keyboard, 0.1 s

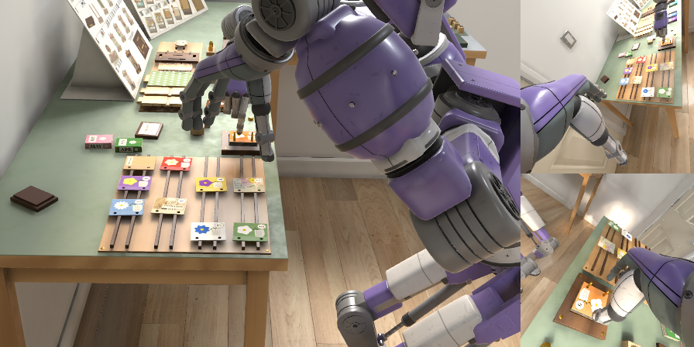R -17 617 1326, 0 100 -2, -4 -2 -100, 40, tips 15 9 124, 15 85 126, 6 44 68, -10 41 60. L -17 353 720, 0 100 1, 68 0 -73, 96, tips 15 12 123, 21 -106 124, 4 -106 125, -13 -107 122. Base. Camera 676, 2 49 87, 100 -4 0

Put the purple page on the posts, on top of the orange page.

R> a16 r2 s16 middle 0 0 1 ring 0 0 1
